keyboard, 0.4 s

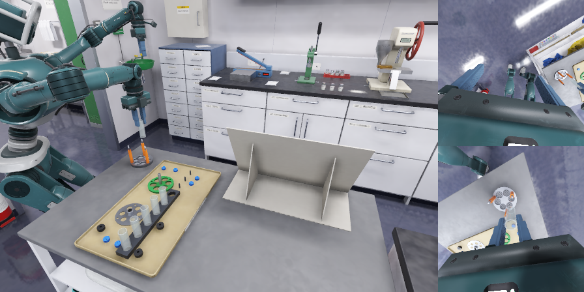R -339 404 938, 0 100 -1, 56 1 83, 23. L -415 188 1381, 0 100 0, 38 0 -92, 110. Base. Camera 592, -1 49 87, 100 2 0

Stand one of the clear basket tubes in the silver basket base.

R> a3 f9 w5 q1 x6
